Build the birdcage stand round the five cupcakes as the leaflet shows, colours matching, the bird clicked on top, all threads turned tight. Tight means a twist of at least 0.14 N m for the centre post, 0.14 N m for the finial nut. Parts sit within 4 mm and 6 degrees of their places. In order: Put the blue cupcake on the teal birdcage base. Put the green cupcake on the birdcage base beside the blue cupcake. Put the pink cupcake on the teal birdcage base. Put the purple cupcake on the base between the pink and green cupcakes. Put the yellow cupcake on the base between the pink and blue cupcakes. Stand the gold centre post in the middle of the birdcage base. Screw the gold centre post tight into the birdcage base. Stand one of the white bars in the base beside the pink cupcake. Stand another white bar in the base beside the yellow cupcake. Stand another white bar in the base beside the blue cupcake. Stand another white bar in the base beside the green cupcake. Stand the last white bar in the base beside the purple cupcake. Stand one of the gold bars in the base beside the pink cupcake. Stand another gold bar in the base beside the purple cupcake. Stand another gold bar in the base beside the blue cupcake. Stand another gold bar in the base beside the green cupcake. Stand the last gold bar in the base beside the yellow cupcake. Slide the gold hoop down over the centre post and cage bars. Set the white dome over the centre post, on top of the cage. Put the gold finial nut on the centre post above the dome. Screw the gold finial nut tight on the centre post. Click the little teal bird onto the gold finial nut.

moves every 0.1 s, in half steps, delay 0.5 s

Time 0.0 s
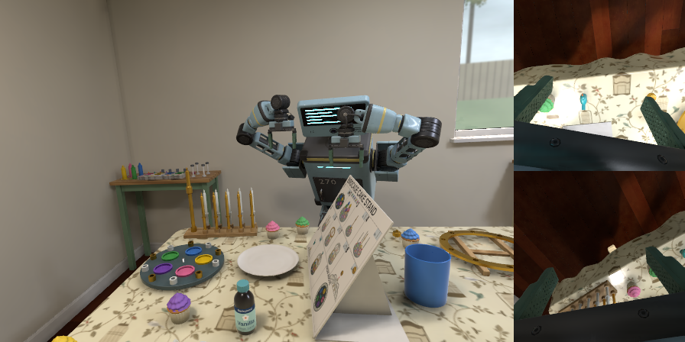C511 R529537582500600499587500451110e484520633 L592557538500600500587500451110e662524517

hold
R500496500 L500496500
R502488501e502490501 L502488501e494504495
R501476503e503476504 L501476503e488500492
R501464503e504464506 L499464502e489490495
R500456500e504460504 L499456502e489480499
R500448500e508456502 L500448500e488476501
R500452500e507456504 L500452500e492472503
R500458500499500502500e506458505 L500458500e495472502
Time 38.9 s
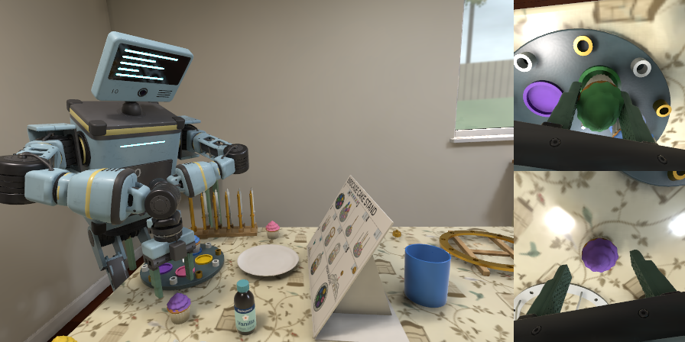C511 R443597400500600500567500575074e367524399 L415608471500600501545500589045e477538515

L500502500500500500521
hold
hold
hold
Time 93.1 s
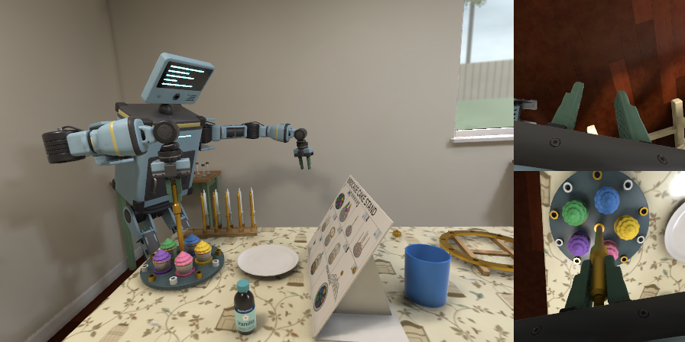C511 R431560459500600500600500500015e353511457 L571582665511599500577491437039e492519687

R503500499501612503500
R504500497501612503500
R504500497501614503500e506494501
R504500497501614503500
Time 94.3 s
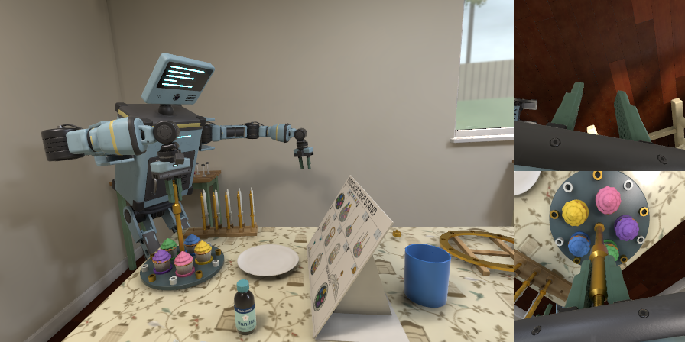C511 R431560460501600499426500433015e353510457 L571582666511599500577491437039e492519687

R502500496502614501500
R502500496502614501500
R500500496502604501500
R500500496502568501500
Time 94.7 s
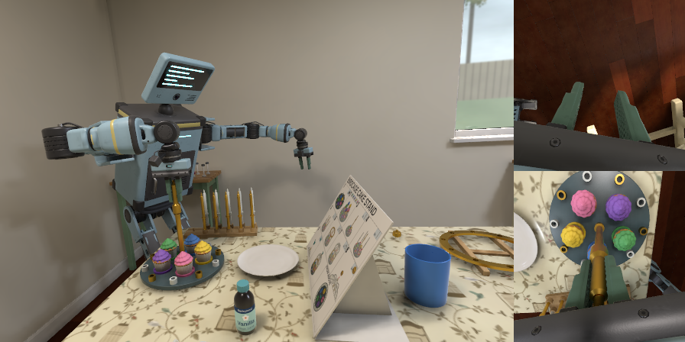C511 R431560460500600499400501510015e353509457 L572582666511599500577491437039e492519687

hold
hold
hold
R501500498500500500500
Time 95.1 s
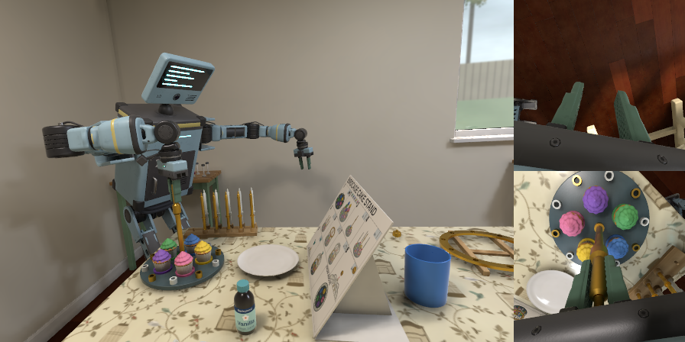C511 R431560460500600499440501580015e354508457 L572582666511599500577491437039e492519687

hold
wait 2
R500500500500500500500
hold
hold
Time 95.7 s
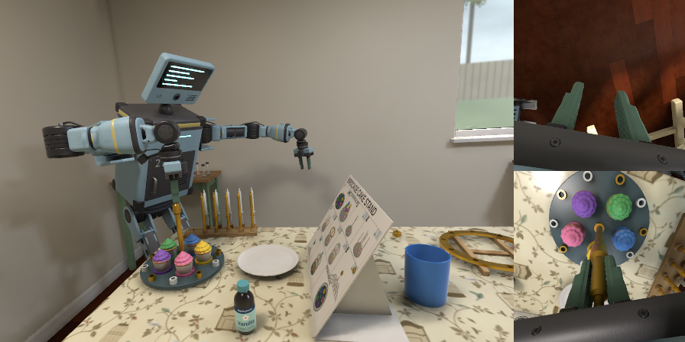C511 R431560460500600499467501594015e354508457 L572582666511599500577491437039e492519687

hold
R500500500500500500510
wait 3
R500500500502488501500
R501500498502452501500
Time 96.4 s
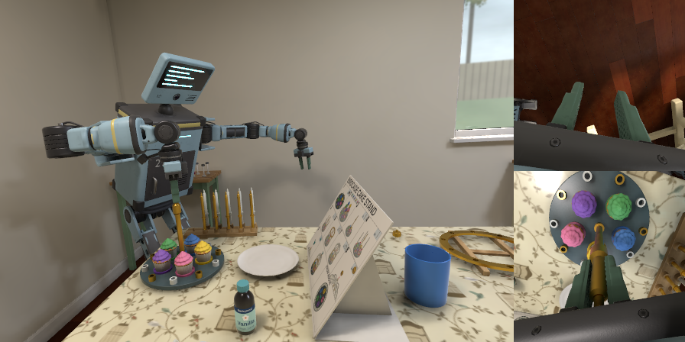C511 R431560460500600499468501595016e354508457 L572582666511599500577491437039e492519687

R499500497500418500500
R499500497501400498500
R500500500501396498500
R500500500500394500500e500498500
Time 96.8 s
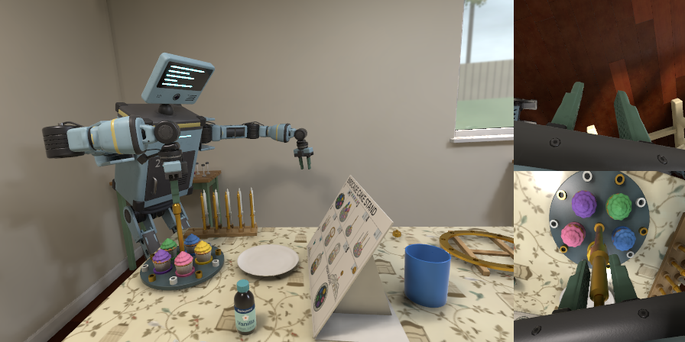C511 R431560460500600499467501594025e354508457 L572582666511599500577491437039e492519687

R500500500500394500500
R500500500501396498500
R500500500501396498500
R500502500500394500500
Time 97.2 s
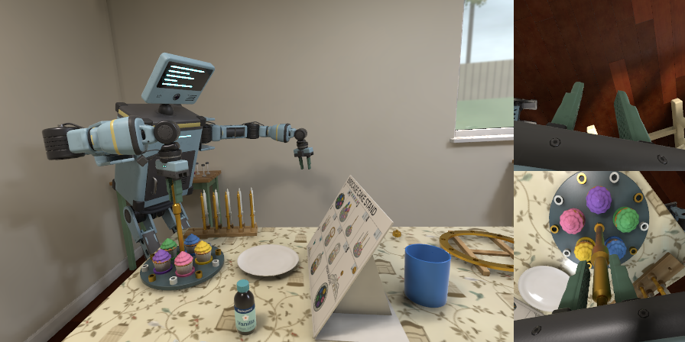C511 R431560459500600500419500559025e354509457 L572582666511599500577491437039e492519687

R501500498500394500500e502498501
R501500498500396500500
R500500500501396498500
R499502502501394498500
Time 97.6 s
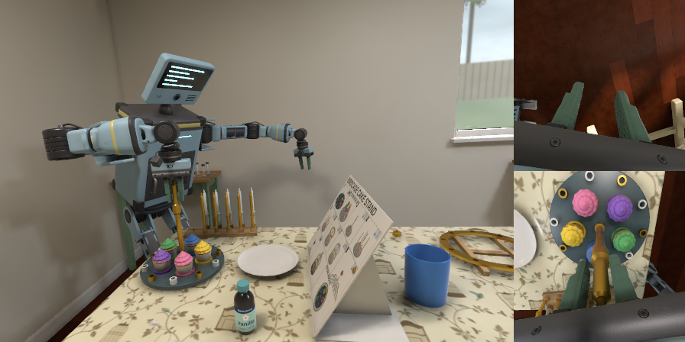C511 R431560459500600500401500485025e354510457 L572582666511599500577491437039e492519687

R500498500500394500500
R500500500500396500500e500496500
R500500500501396498500
R500500500501394498500
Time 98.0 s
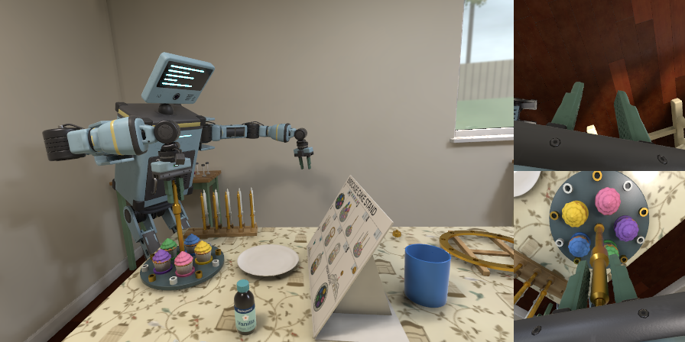C511 R431560459500600500440500420025e354510457 L572582666511599500577491437039e492519687

R500500500500394500500
R500500500500396500500
R500498500500394500500e500498500
R500500500500394500500
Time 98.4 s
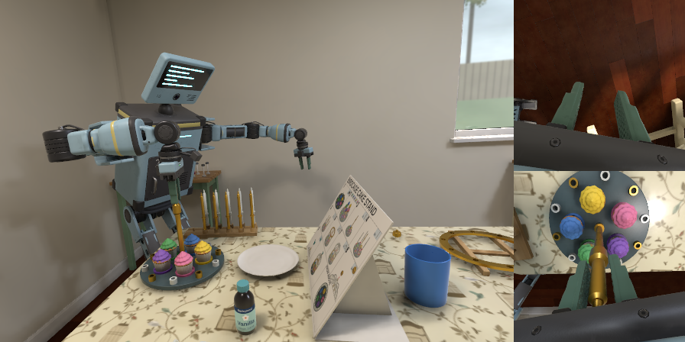C511 R431560459500600500514500401025e354511457 L572582666511599501577491437039e492519687

R500500500501394498500
R500500500503396499500
R500500500500396500500e500500500
R500500500500394500500
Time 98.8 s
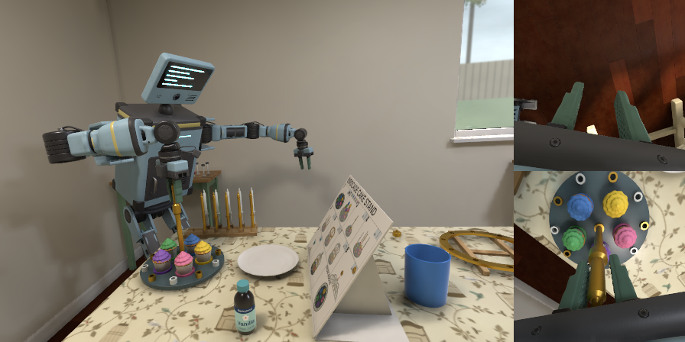C511 R431560459500600500585500448025e354511457 L572582666511599500577491437039e492519687

R500500500500394500500
R500500500500396500500
R500500500500396500500e500498500
R500500500500394500500
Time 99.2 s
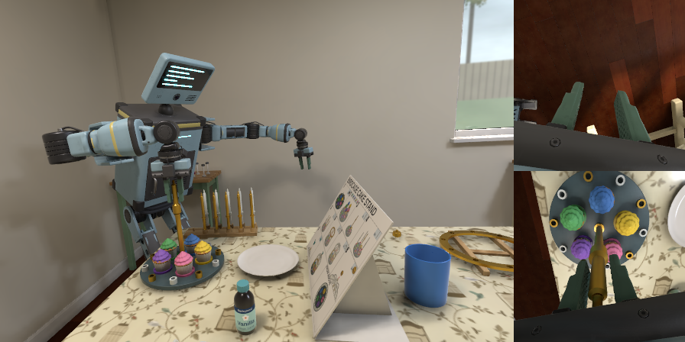C511 R431560459500600500599500513025e354512457 L572582666511599500577491437039e492519687

R500500500501400498500
R500500500502438501500
R500500500500478500500
R500500500
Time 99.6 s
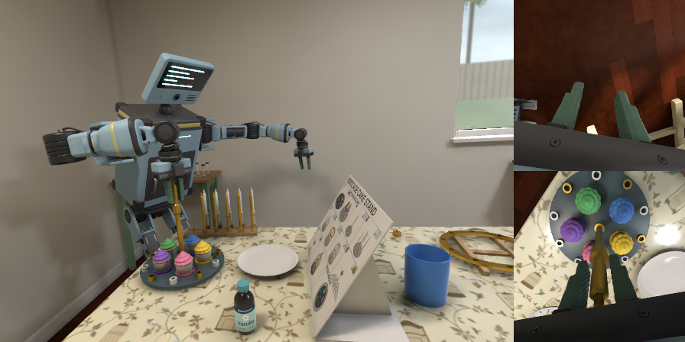C511 R431560459500600500561500579025e354513457 L572582666511599500577491437039e492519687

R500500500500500500475
hold
hold
hold
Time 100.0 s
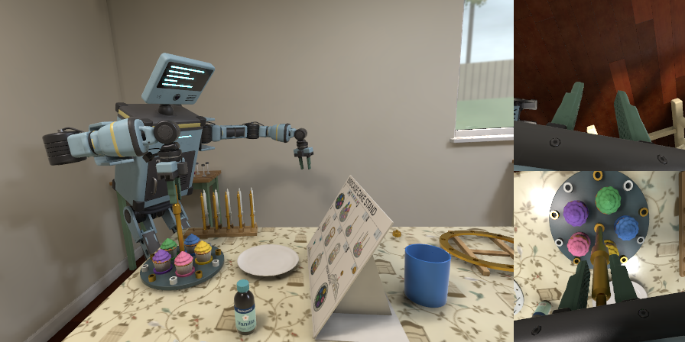C511 R431560459500600500509500600025e354513457 L572582666511599500577491437039e492519687

R499502497500508500500
R499502497500548500500
R499502497500590500500e502492501
R499502497500610500500
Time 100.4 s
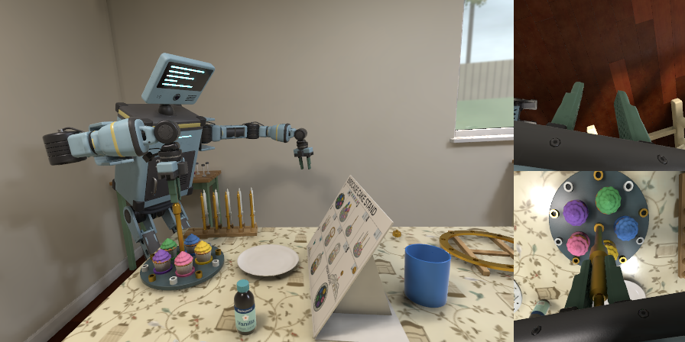C511 R431560460500600500508500600016e354513457 L572582666511599500577491437039e492519687

R501502498500612500500
R501502498499614502500
R501502498499614502500
R501502498499612502500e500494500
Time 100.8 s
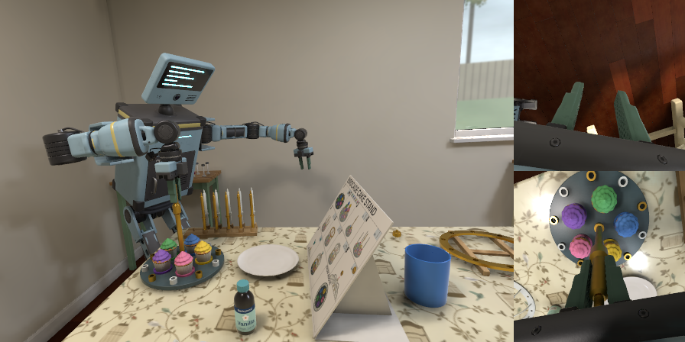C511 R431560460500600500541500591015e354512457 L572582666511599500577491437039e492519687

R501502498499612502500
R501502498499614502500
R503502499499614502500
R503502499501612503500
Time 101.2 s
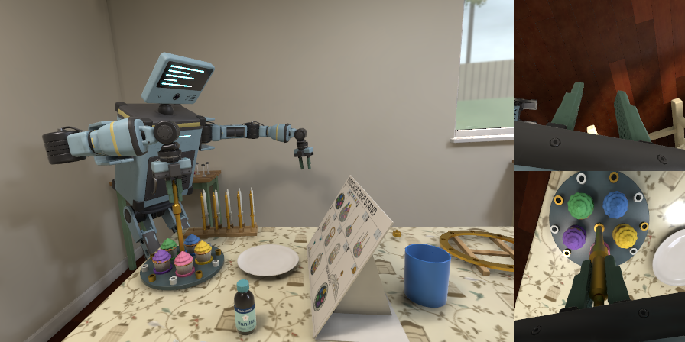C511 R431560459500600500591500541015e354512457 L571582666511599500577491437039e492519687

R503502499501614503500e502492501
R503502499501612503500
R503502499501612503500
R504502497501614503500
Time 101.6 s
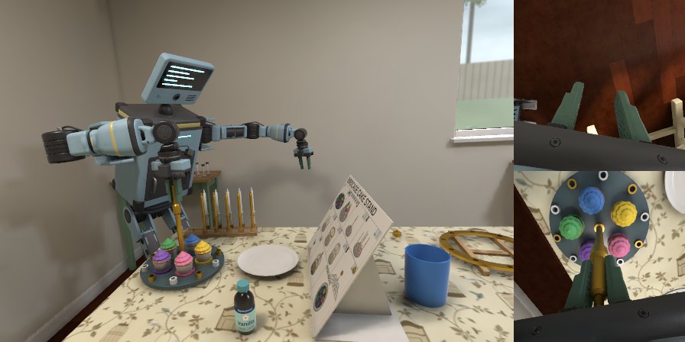C511 R431560459501600500592499460015e353512457 L571582666512599500577491437039e492519687

R504502497501614503500
R504502497501614503500e506494501
R504502497501612503500
R504502497501612503500
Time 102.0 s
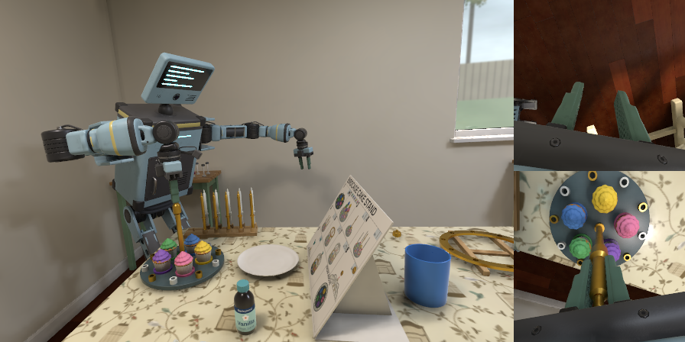C511 R431560460501600500522499402015e353511457 L571582666512599500577491437039e492519687

R504502496501612503500
R504502496501614503500e502494501
R503502495502614501500
R503502495502614501500
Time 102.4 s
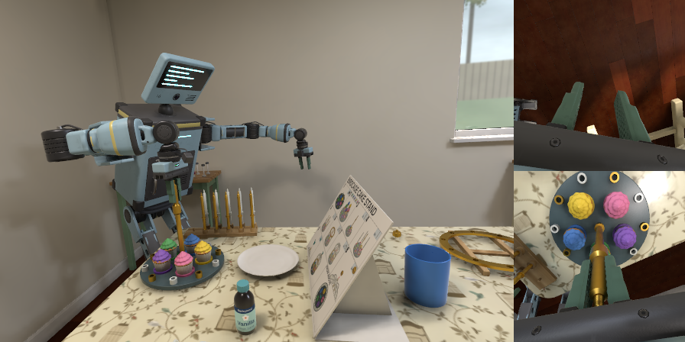C511 R431560460501600499442500419015e353510457 L571582666511599500577491437039e492519687

R503502495502614501500
R502502496502614501500e506494501
R502502496502612501500
R502502496502612501500
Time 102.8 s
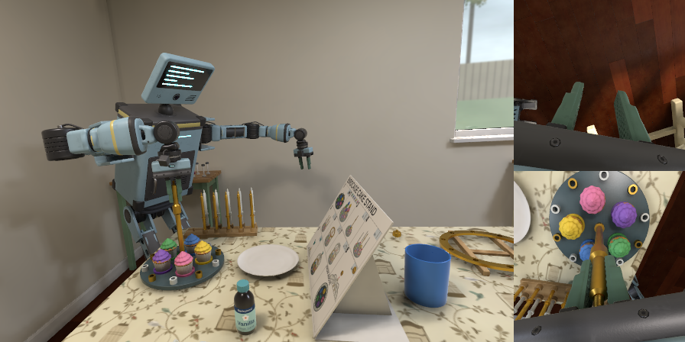C511 R431560460501600499401500488015e353510457 L571582666511599500577491437039e492519687

R502502496502606501500
R500502496502568501500
hold
hold
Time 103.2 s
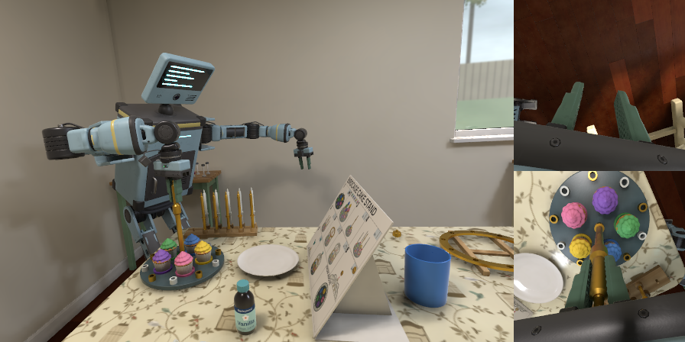C511 R431560460500600499425501566015e354509457 L572582666512599500577491437039e492519687

hold
R501500498500500500500
hold
hold
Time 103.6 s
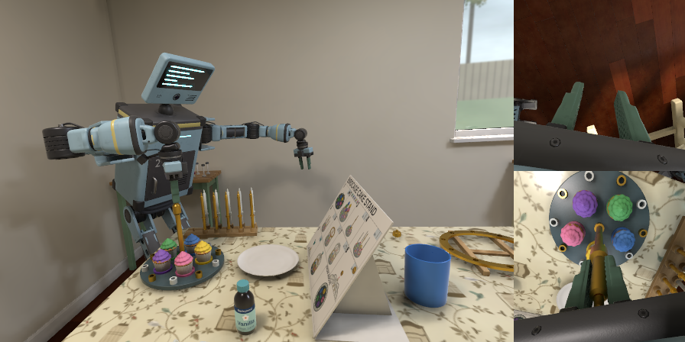C511 R431560460500600499466501594015e354509457 L572582666511599500577491437039e492519687

hold
R500500500500500500500
hold
hold
hold
R500500500500500500510
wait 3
R500500500500488500500
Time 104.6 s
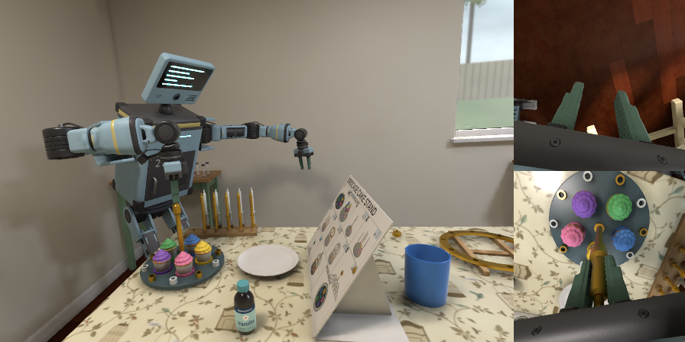C511 R431560460500600499467501594015e354509457 L572582666511599500577491437039e492519687

R501500498502452501500
R499502497503416499500
R501502498503398499500
R501500498500390500500
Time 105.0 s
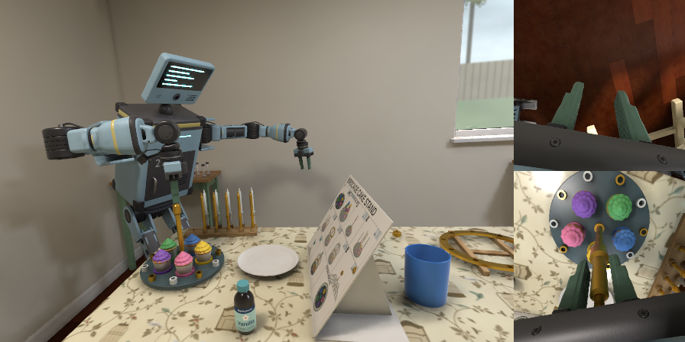C511 R431560460500600499467501594025e354509457 L572582666511599500577491437039e492519687

R500500500498388499500e500498500
R500500500501386498500
R500500500501386498500
R500500500500388500500
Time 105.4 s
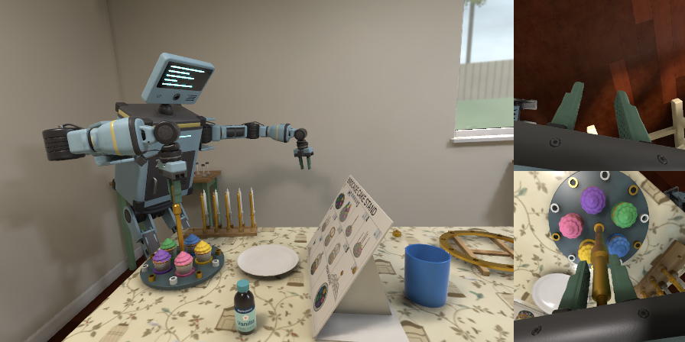C511 R431561459500600501424500565025e354510457 L572582666511599500577491437039e492519687

R498500499500388500500e500498500
R500500500501388498500
R500500500501388498500
R500500500500386500500
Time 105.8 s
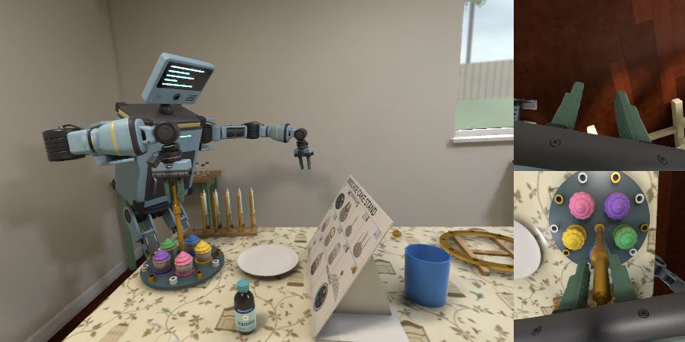C511 R432560459500600500400500497025e354510457 L572582666511599500577491437039e492519687

R500500500500388500500
R500500500501388498500e500498500
R500500500501386498500
R500500500501388498500
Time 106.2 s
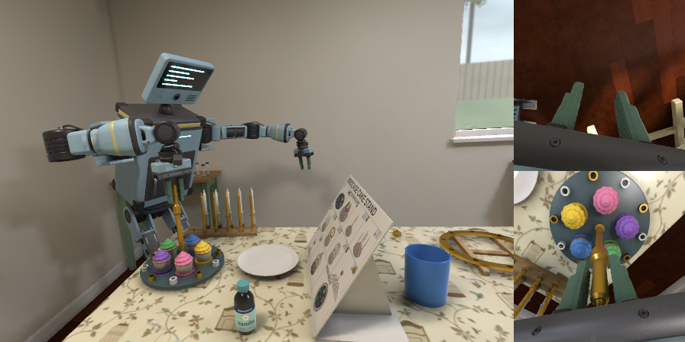C511 R431560459500600500435500424025e354511457 L572582666511599500577491437039e492519687

R500500500500388500500
R500500500500386500500
R500500500500386500500e500496500
R500500500500388500500
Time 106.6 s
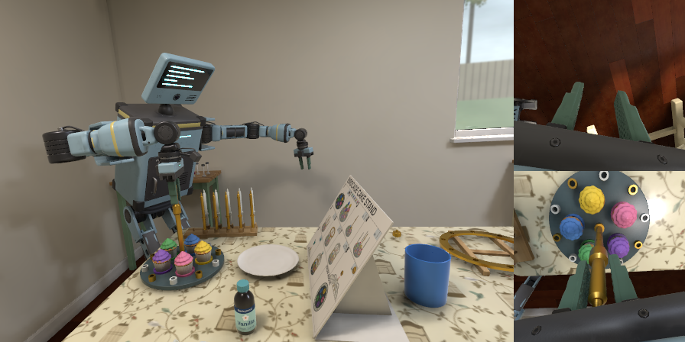C511 R431561459500600500512500401025e354512457 L572582666511599500577491437039e492519687

R500500500501388498500
R500500500503388499500
R500500500500386500500
R500500500500388500500e502496501
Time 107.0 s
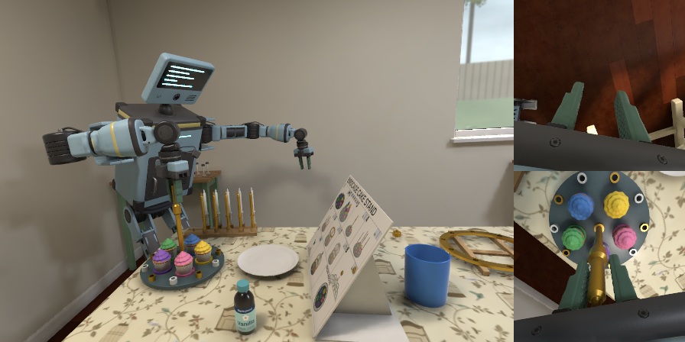C511 R431561459500600500582500443025e354512457 L572582666511599500577491437039e492519687

R500500500500388500500
R500500500501386498500
R500502500500386500500
R501500498500392500500
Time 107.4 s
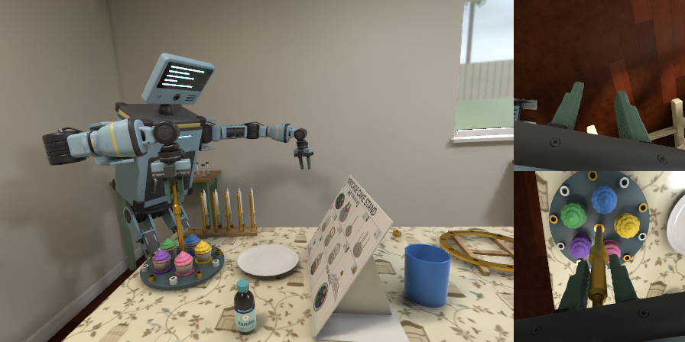C511 R431560459500600500597500522025e354513457 L572582666511599500577491437039e492519687

R500500500500430500500
R500500500500472500500
hold
R500500500500500500475
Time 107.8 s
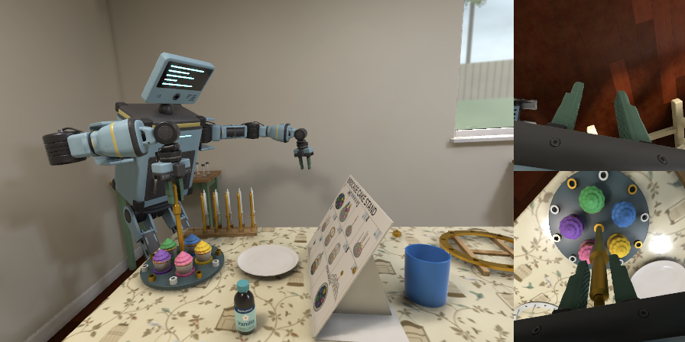C511 R431561459500600500549500587025e354513457 L572582666511599501577491437039e492519687

hold
hold
hold
R499500497500506500500
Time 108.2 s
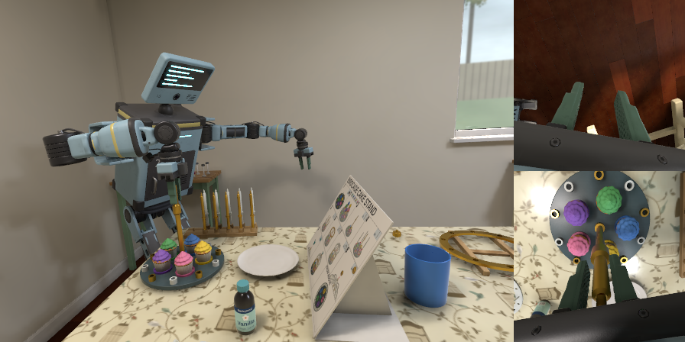C511 R431560459500600500509500600025e354513457 L572582666511599500577491437039e492519687

R499500497500542500500e500492500
R499500497500586500500
R499500497500610500500
R499500497500614500500
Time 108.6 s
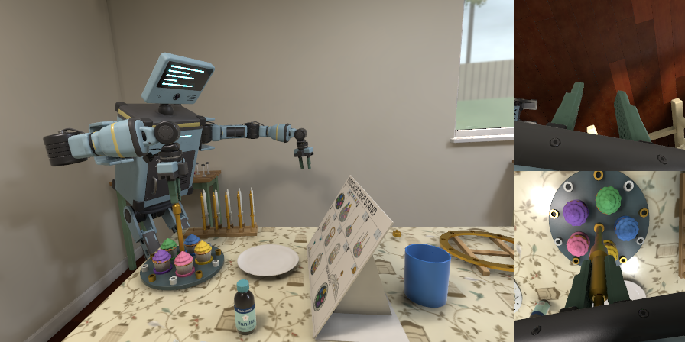C511 R431561460500600500508500600015e354513457 L572582666511599500577491437039e492519687

R501500498500612500500
R500500500499614502500e500492500
R500500500499614502500
R500500500499612502500
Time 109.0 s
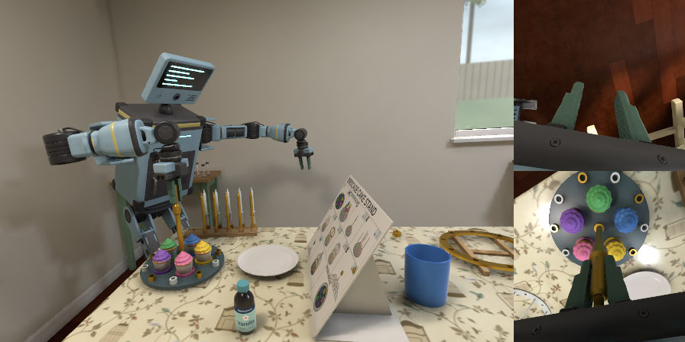C511 R431561459500600500557500582015e354513457 L572582666511599500577491437039e492519687

R500500500499612502500
R503500499499614502500
R503500499499614502500e502494501
R503500499501612503500
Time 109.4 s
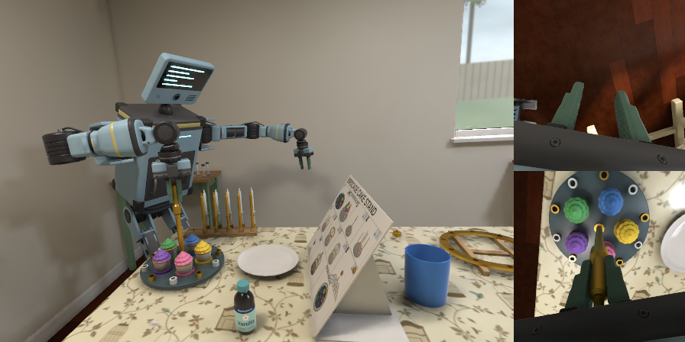C511 R431561459500600500597500523015e354512457 L571582665511599500577491437039e492519687

R503500499501612503500
R503500499501612503500
R504500497501614503500e506494501
R504500497501614503500
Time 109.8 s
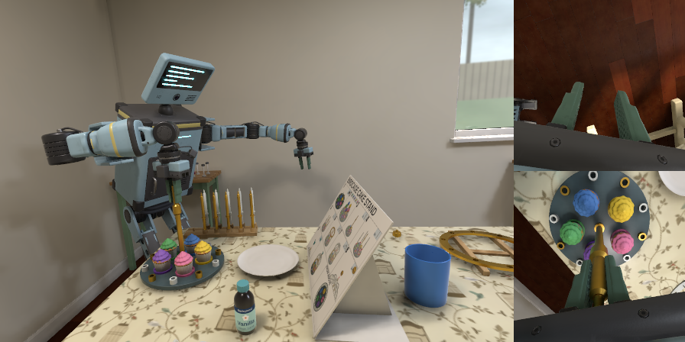C511 R431561459501600500582499443015e353513457 L571582666512599500577491437039e492519687

R504500497501612503500
R504500497501614503500
R504500496501614503500e506492501
R504500496501614503500
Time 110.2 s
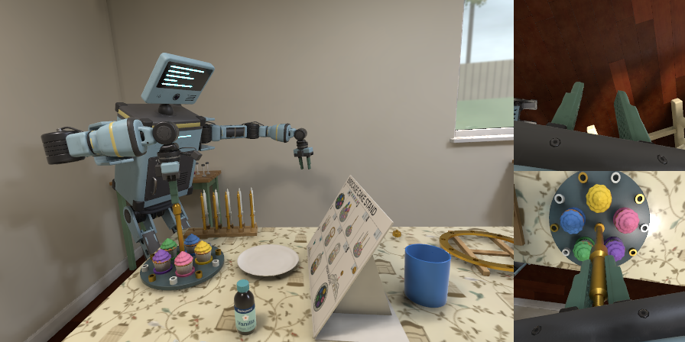C511 R431561460501600500503500400015e353512457 L571582666512599500577491437039e492519687

R504500496501612503500
R503500495502612501500
R503500495502612501500
R503500495502614501500e502492501
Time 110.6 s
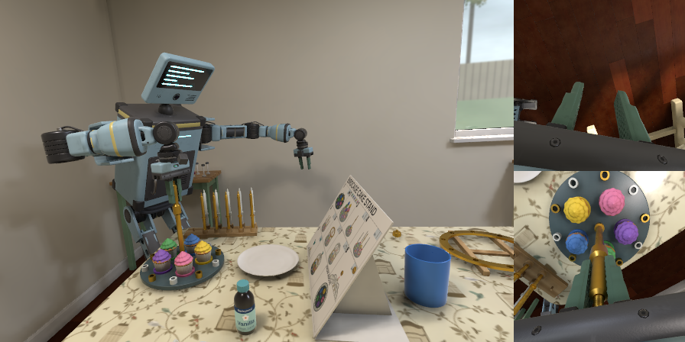C511 R431561460501600499428500431015e353511457 L571582666511599500577491437039e492519687

R503500495502614501500
R503500495502614501500
R500500496502614501500
R500500496502608501500
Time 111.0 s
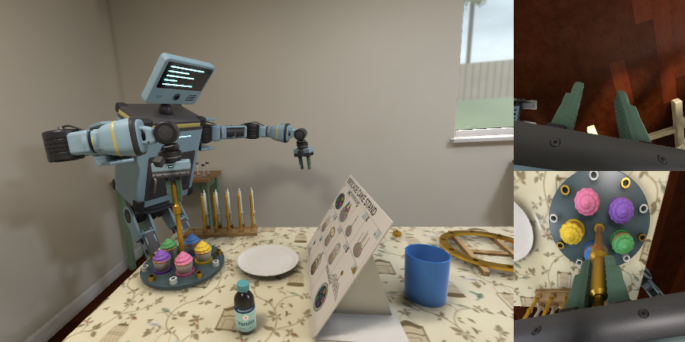C511 R431561460500600499400500497015e353511457 L571582666511599500577491437039e492519687

R500500496502572501500
hold
hold
hold
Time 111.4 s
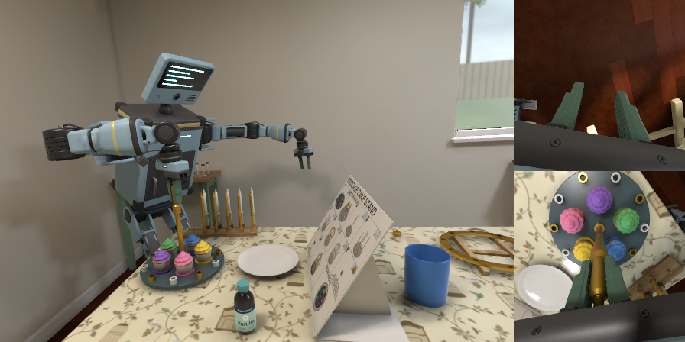C511 R431561460500600499431501572015e354510457 L572582666511599500577491437039e492519687

R501500498500500500500
hold
hold
hold
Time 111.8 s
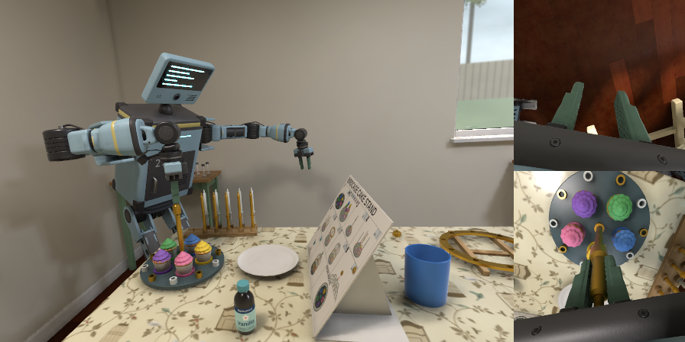C511 R431561460500600499467501594015e354510457 L572582666511599500577491437039e492519687

R500500500500500500500
hold
hold
hold
R500500500500500500510
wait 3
R500500500500492500500
R501500498503456499500
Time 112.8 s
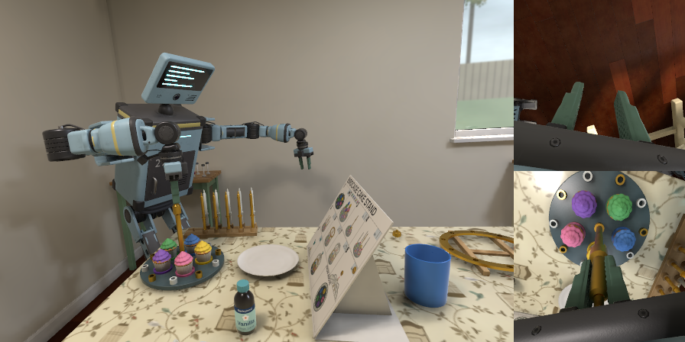C511 R431561460500600499467501594015e354510457 L572582666511599500577491437039e492519687

R499500497503418499500
R499500497500400500500
R498502499500398500500
R500500500500398500500e500498500
